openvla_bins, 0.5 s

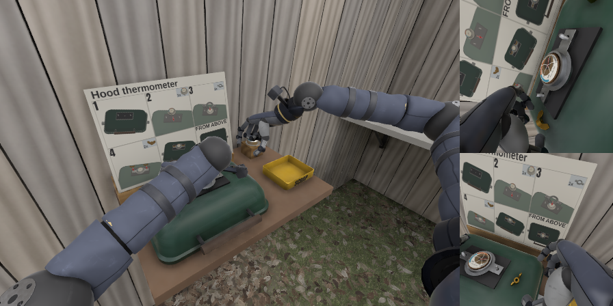R 52 -18 664, -39 89 25, -57 -44 69, 44, tips 15 7 119, 15 87 120, 6 44 74, -10 40 66, -22 39 60. L -154 119 574, -48 83 29, 39 49 -78, 28, tips 16 -17 107, 16 -77 107, 6 -44 74, -10 -40 66, -22 -39 60. Camera 486, 2 -85 -53

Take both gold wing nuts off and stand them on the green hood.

128 128 128 128 128 128 116 128 128 128 128 128 128 128 128 128 128 128 128 128 128 128 128 136 133 128 128 128 75 128 128 128 128 128 128 128 128 128 128 128 128 128 128 128
